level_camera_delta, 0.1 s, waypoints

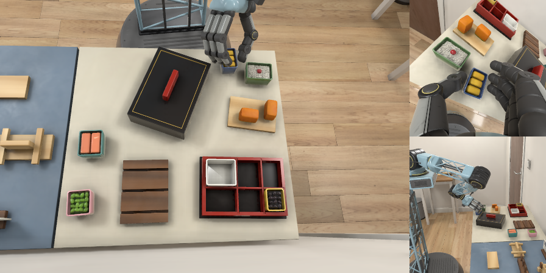R 123 650 457, 4 67 -74, -87 -34 -36, 47, tips 0 -36 176, 30 35 178, 0 34 178, -30 35 178. Camera 703, 7 94 32, 100 -7 0

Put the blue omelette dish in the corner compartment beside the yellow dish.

R500502500501500500484t500507500i500493500m500493500r500491500
